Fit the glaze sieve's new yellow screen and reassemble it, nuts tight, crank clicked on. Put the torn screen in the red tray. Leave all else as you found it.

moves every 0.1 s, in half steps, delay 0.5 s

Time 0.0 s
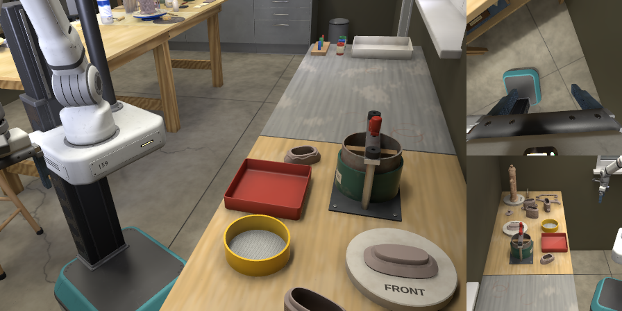C531 R389606394500600500433500426110e386492469

hold
B504500500
B513500500
B524500500
B534500500
B541500501
B544500501
B542500501
B537500501
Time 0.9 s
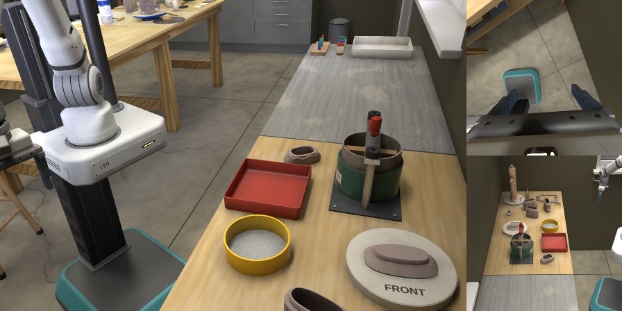C531 R391605392500600500433500426110e388492467

B528500501
B516500501
hold
hold
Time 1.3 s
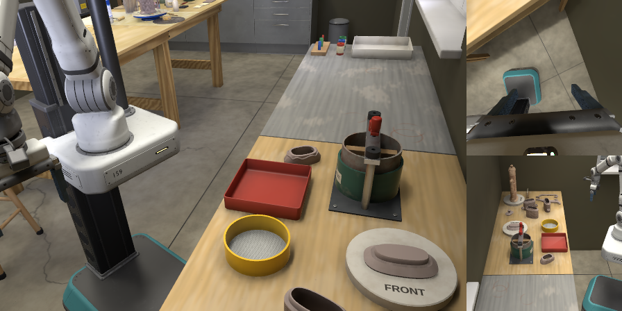C531 R404606380500600500433500426110e399492457

hold
hold
hold
R501498501 B500500500
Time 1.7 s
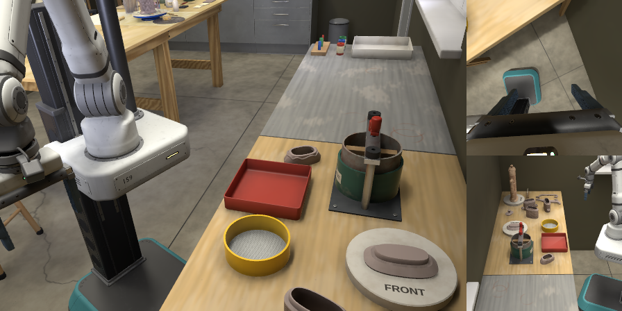C531 R412606374500600501433500426110e408492449

R510498505500502500500
R523496511500504500500
R546492521500508500500
R566486532499512499500
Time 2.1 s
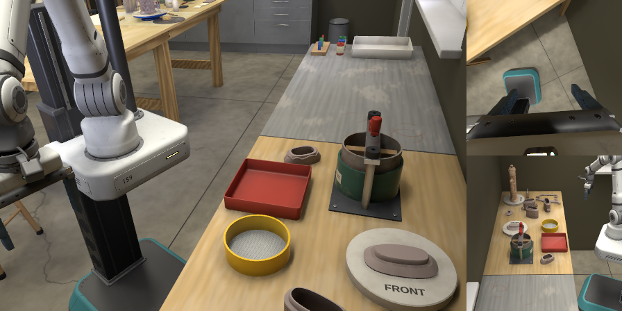C531 R411606374500600500433500426110e408492449

R590482543500518500500
R605480551500520500500
R615480553500522500500
R615480553499522499500
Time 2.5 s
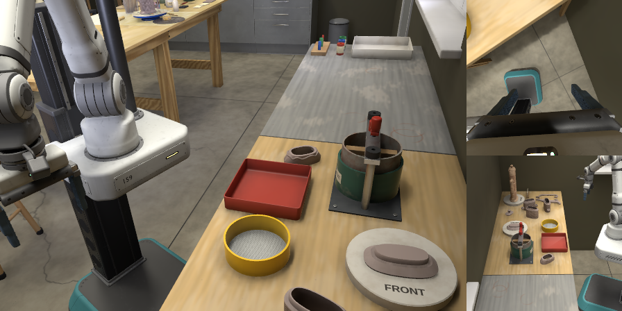C531 R415605375500600500432500427110e409491450

R613478554500522497500
R615478556501522499500
R616478554501522499500
R618478553501522499500
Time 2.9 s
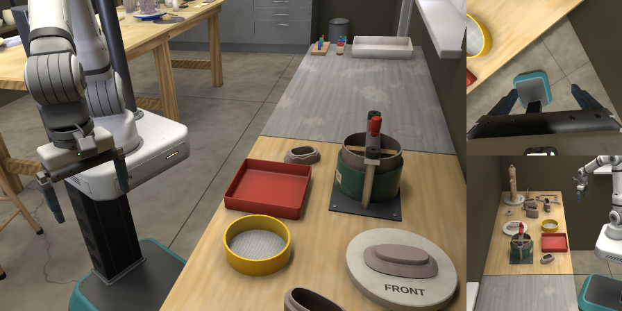C531 R434601385499600500423499436110e413489457

R616478554500522497500
R616478554500522497500
R616478554501522499500
R616480554501522499500
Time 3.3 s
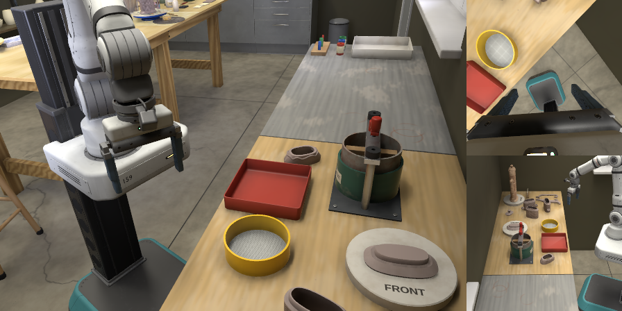C531 R458597396499600500414499450110e418488464

R616480554501522499500
R616478554501522499500
R616478552501522499500
R616478552500522497500
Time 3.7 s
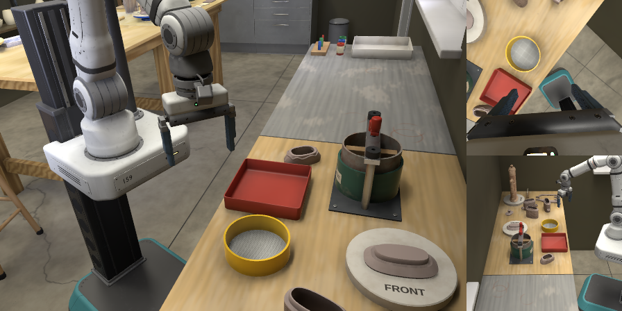C531 R482592407500600499407499464110e423488466

R616478554500522497500
R616478554501522499500
R616480554501522499500
R615480553501522499500
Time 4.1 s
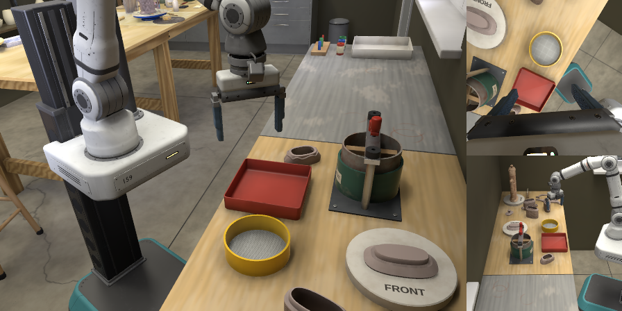C531 R506588419499600500402499480110e433491465

R613478554500522500500
R613478554499522499500
R616480554500520497500
R612480553501520499500
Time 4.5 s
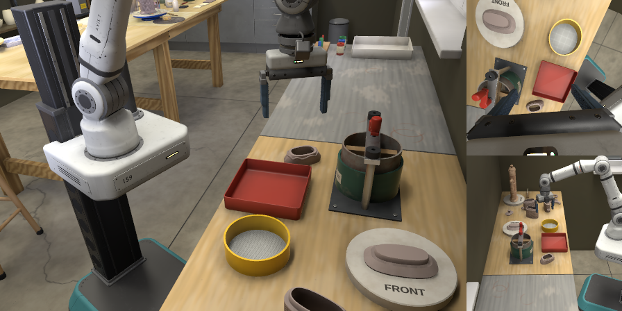C531 R530583430500600500400500496110e446495465

R601486546501520499500
R584496540500518500500
R561514529499516499500
R540530518500514497500
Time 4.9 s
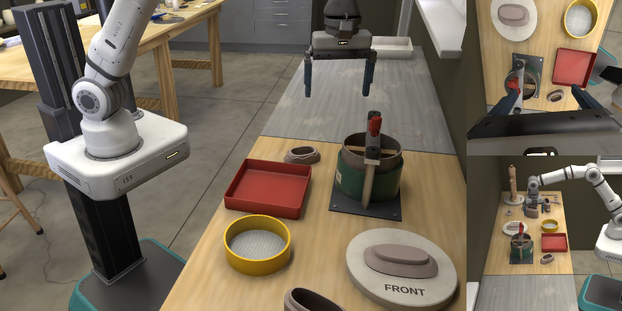C531 R554579441500600499401500512110e463504466

R521534508501510499500
R505526503501506499500
R501514501
hold
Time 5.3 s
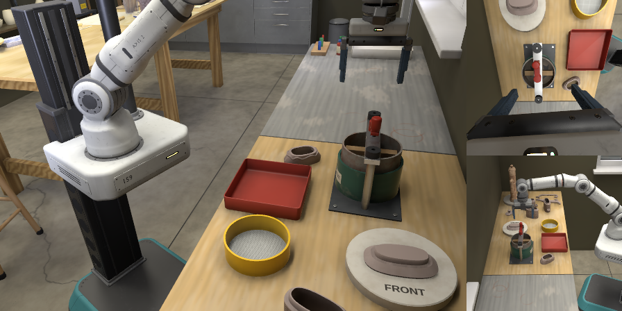C531 R573577451499600500403499525110e481519468

hold
R499500499
hold
hold
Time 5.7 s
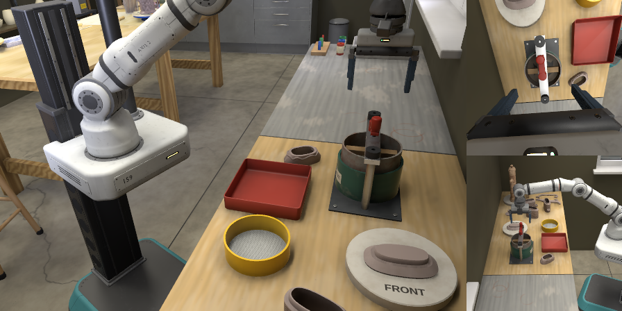C531 R577583452500600500405500532110e486525469

hold
R502508493499502501460
R503520489499502501460
R503540489500500500460
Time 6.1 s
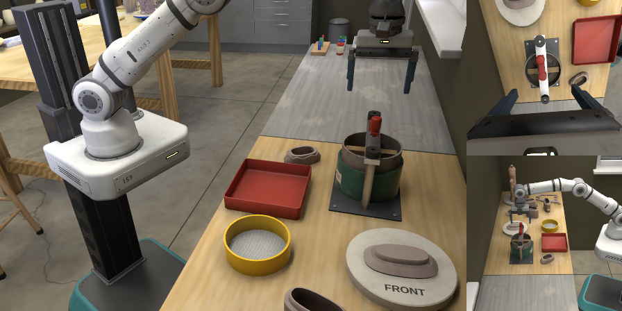C531 R577584452500600500405500532110e485525469

R502554496500500500460
R500560500500500500460
R500562500500500500460
R500560500500500500461
R500554500
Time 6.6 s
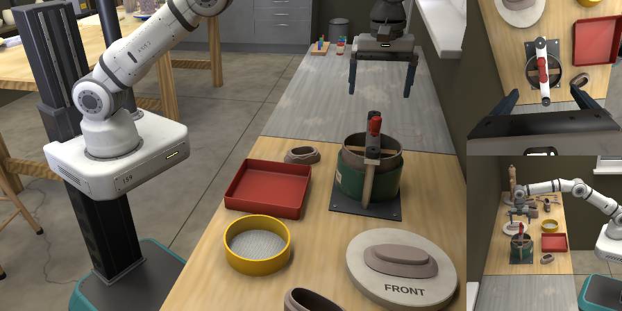C531 R578586451500600500405500532101e486526469

R500542500
R500528500500500500460
R499512499500500500460
R500504500500500500466
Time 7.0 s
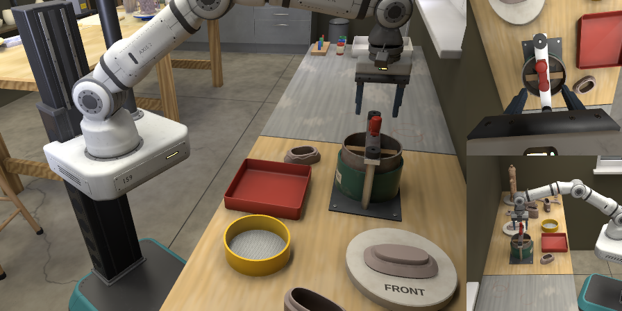C531 R578599450500600500405500532065e487527468

hold
hold
R500488500
R500476500
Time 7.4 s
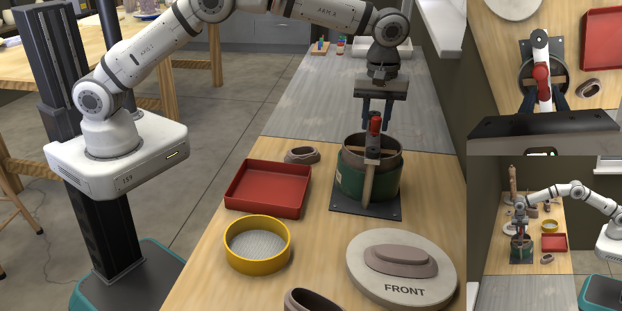C531 R578607450499600500405499532029e488529468

R500464500
R499462501
R500464500
R500470500
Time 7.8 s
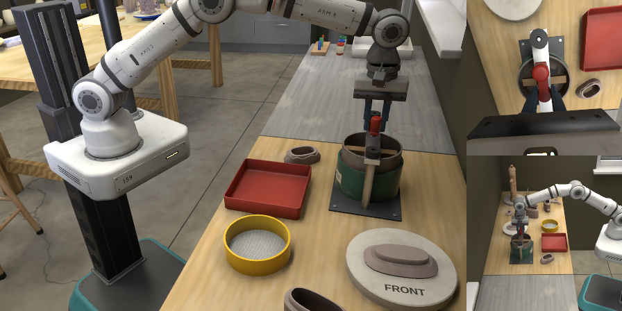C531 R578607450499600500405499532025e489529468

R499468501
R499474501
R500476500
R499480499
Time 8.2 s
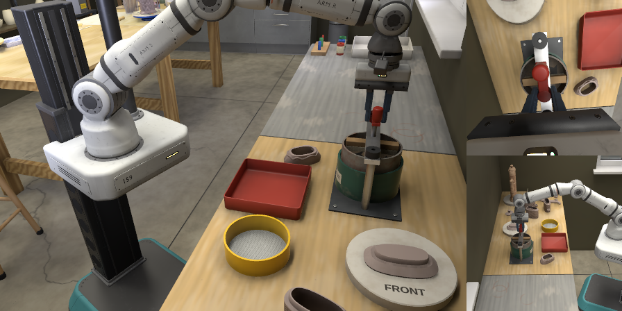C531 R578601450499600500405499532025e488528468

hold
R500496500
hold
hold
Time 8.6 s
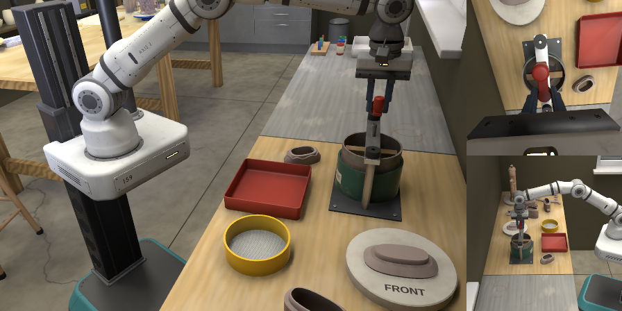C531 R578595451500600500405500532025e487527468

R497488500
R496480498501502499500
R488480489503508497500
R477492478506514497500
R464510463510524496500
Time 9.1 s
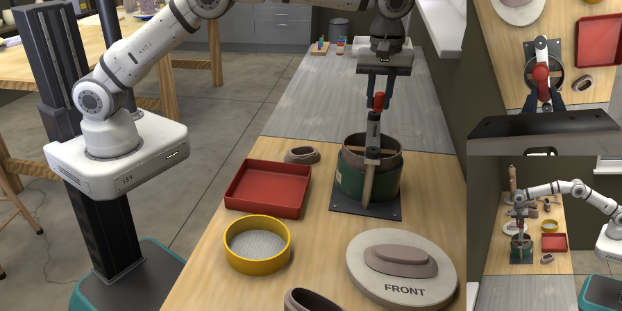C531 R578593450499600500405499532025e487527468

R450528448513534494500
R437542433515542489500
R428546422516548488500
R424550418516552488500
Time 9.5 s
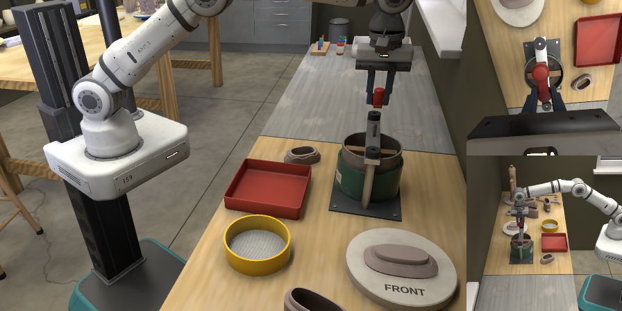C531 R577590450500600501406500535025e485525467

R427556418515552487500
R433570426511548485500
R443586436509540486500
R457604452506530489500
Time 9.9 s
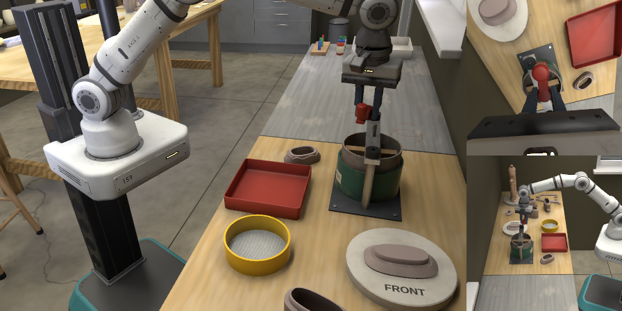C531 R567595439506599509416500555025e477517461

R473618467505520493500
R487618482502510496500
R495612494
R499590499
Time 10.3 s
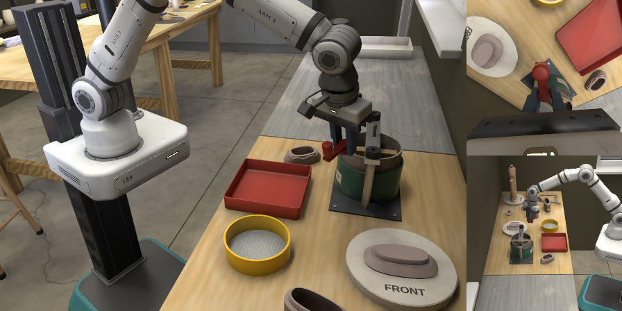C531 R552607423521597515442500581025e465510453

R500566500
R500542500
R500526500
hold
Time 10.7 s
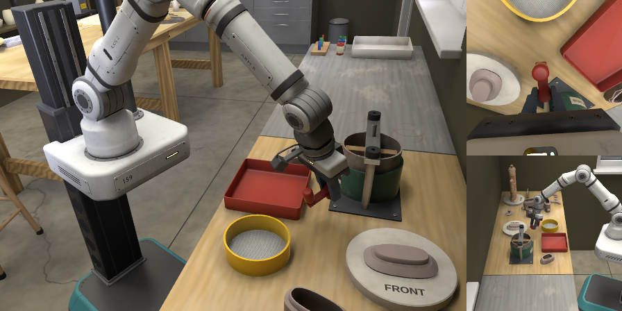C531 R545631415528595515456500590025e468516445

R500502500500500500515
hold
hold
hold
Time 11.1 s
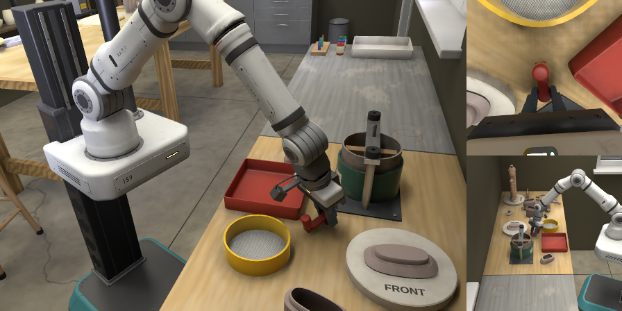C531 R545646415529595514456500590025e473523441

hold
hold
hold
R499488501
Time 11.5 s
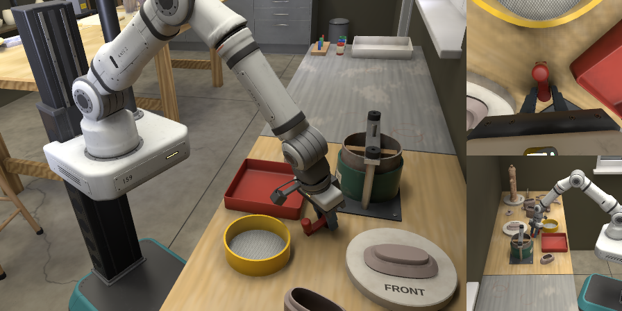C531 R545648415529595514456500590034e474524441

R499472501
R499444501
R500420500
R500394500
R501378501499502501500
R507372505498506504500
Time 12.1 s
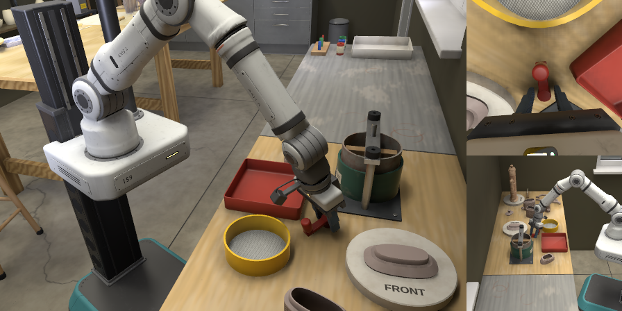C531 R545647415529595514456500590040e474524441

R516380509498510507506
R533404516497520511500
R551432524493530517500
R568464533493540525500
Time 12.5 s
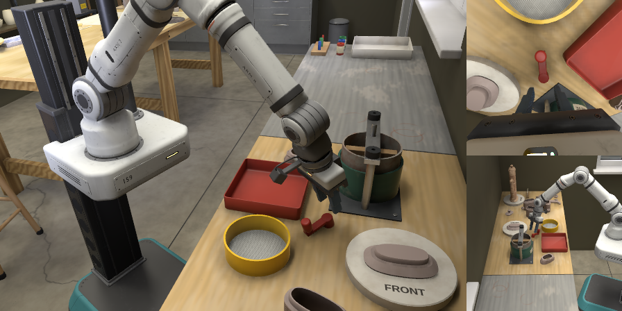C531 R545631415529595514456500590040e468516445

R577490538494546529500
R573506537497546527500
R561510532497538521500
R538506522498528515500
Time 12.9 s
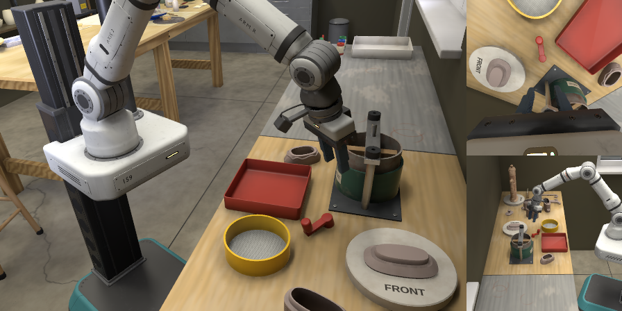C531 R549607417525596510463500593041e462508452

R523504514501516510500
R510502508501508504500
R503500503
hold
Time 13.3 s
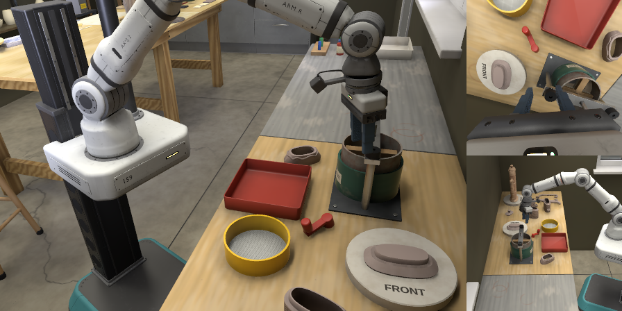C531 R564603424508600501493500600046e475518456

hold
hold
hold
hold
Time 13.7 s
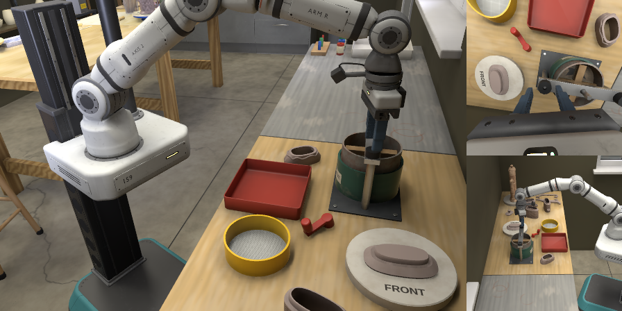C531 R569604427500600500507500600046e483526457

R501506499
R503514500
R503524500
R503528500
R500524500
R500516500500500500474
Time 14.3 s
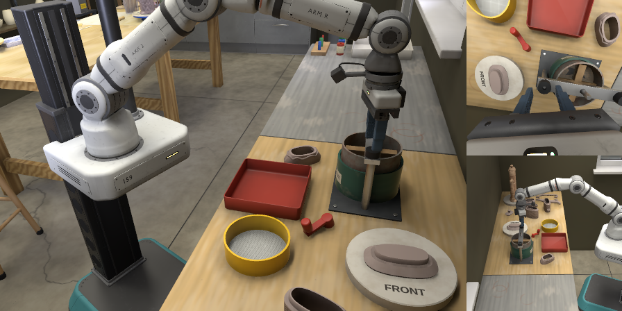C531 R570604427500600500507500600046e483526457

R500508500
hold
hold
hold
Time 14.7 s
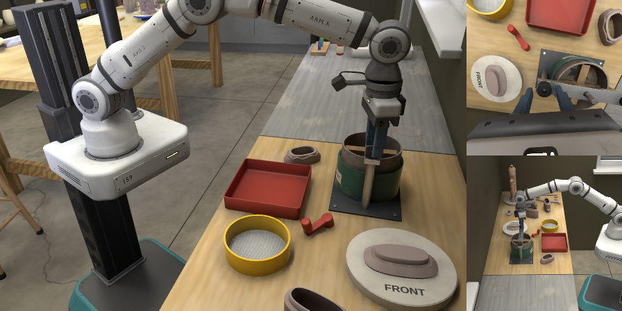C531 R570609427500600500507500600046e484528457

hold
hold
hold
R499498499500450500500
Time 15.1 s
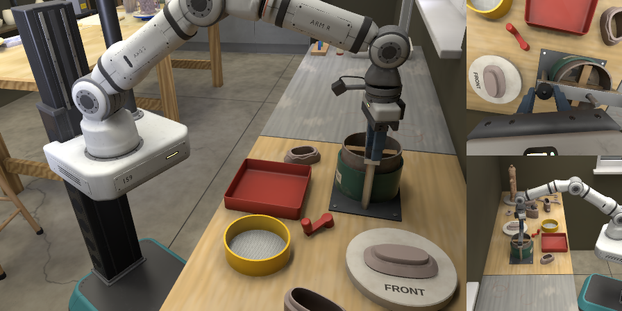C531 R570611427500600500507500600033e485528457

R499498499500400500500
R499498499500376500500
R499498499500374500500
R499498499500374500500
R499498499500374500500
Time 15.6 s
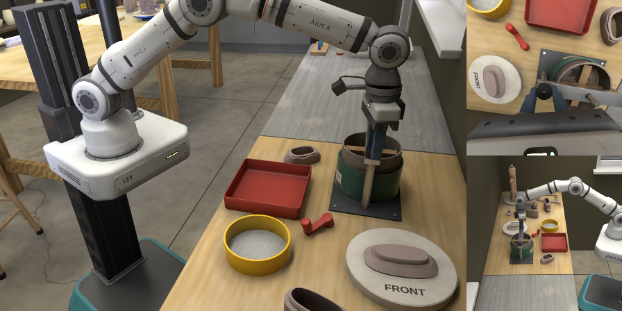C531 R570611427500600500504500600030e485528457

R500498497499374501500
R500498497499376501500
R500498497499376501500
R500498497499374501500
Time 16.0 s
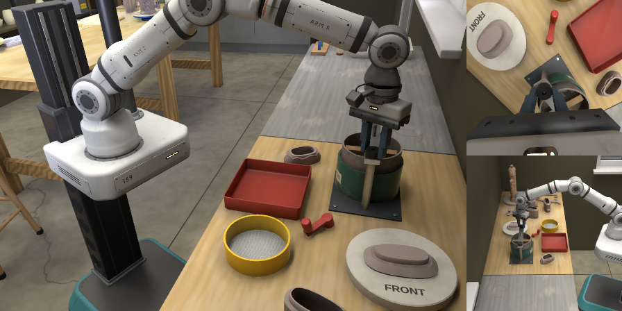C531 R570610428500600500426500567030e485528457

R500498497497374500500
R502498496499374499500
R503498497499374499500
R503498497499374499500
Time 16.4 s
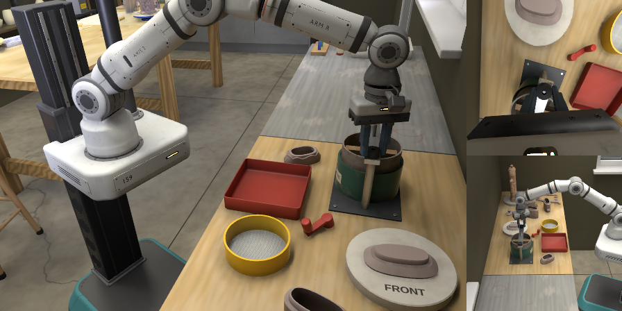C531 R570610428500600500401500485030e485528457

R503498497499376499500
R503498497499376499500
R501498499499374499500
R503498500499374499500
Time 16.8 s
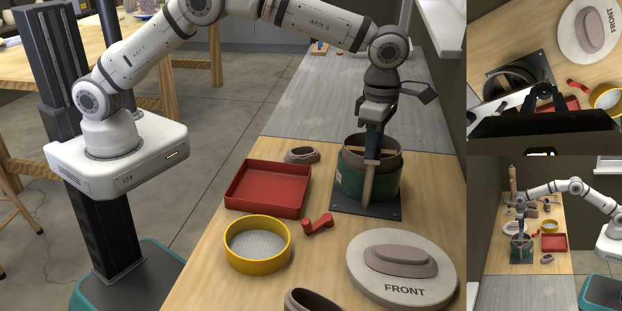C531 R570610428500600501451500413030e485528457

R503498500499374499500
R503498500499376499500
R503498500499376499500
R501498501499376499500
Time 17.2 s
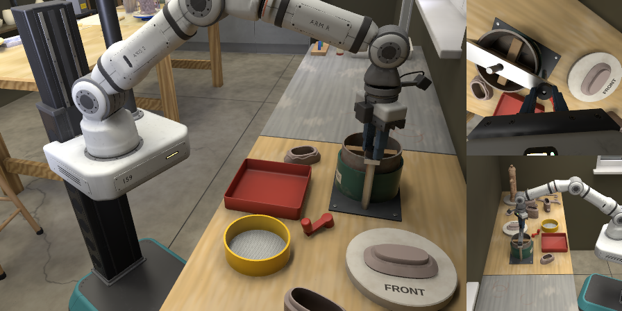C531 R570610427499600501537501407030e485528456

R501498501499376499500
R500498500499376499500
R500498500500374500500
R500498500500382500500
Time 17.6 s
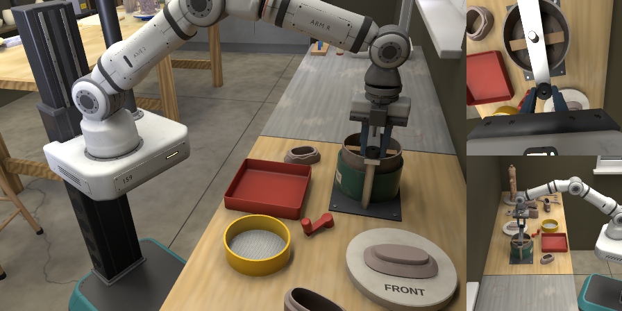C531 R570610427499600500596501471030e485529456

R500498500500426500500
R500498500501472499500
hold
hold
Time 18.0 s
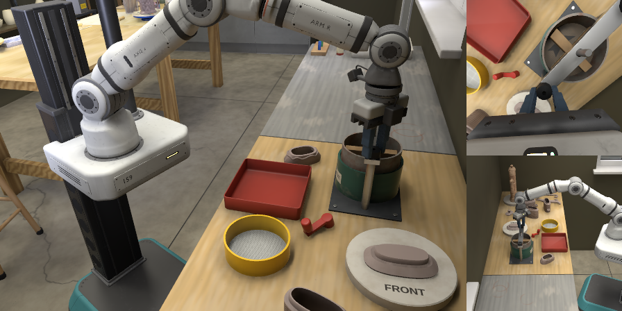C531 R570610427499600500583501556030e485528457

R499498499501548499511
R499498499501598499500
R500498500501622499500
R500498500501624499500
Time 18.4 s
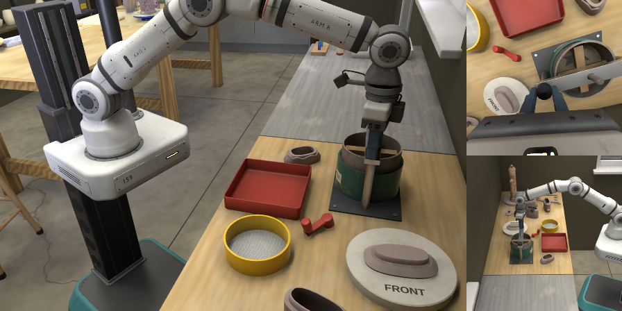C531 R570610427500600500550500587030e485528457

R500498500500622497500
R500498500500622497500
R499500501501624499500
R499500501500624500500
